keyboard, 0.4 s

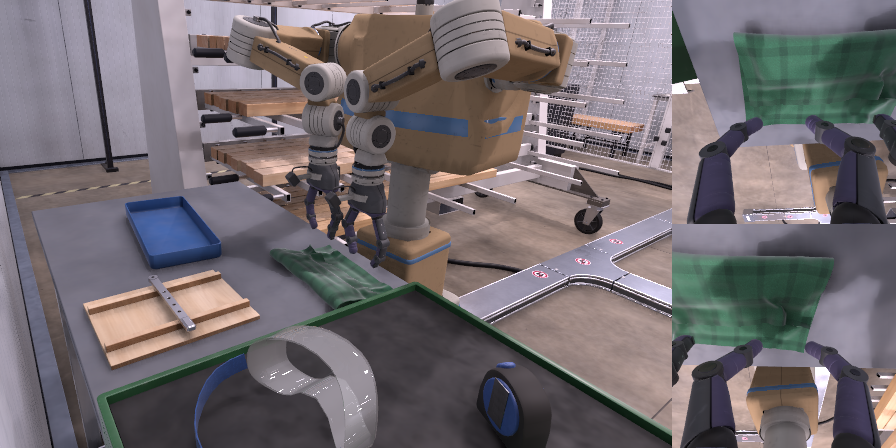R -12 386 933, 3 100 2, -57 0 82, 49, tips 0 -33 146, 0 33 147. L 72 386 810, 2 100 2, -57 0 82, 50, tips 0 33 146, 0 -33 147. Base. Camera 459, 2 37 93, 100 -5 0

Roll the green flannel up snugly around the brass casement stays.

R> a22 f11 s19 k2 j3 x23 thumb 0 8 -1 index 0 -10 -2 L> a26 f11 s14 k2 j3 x26 thumb 0 -8 -1 index 0 11 -2
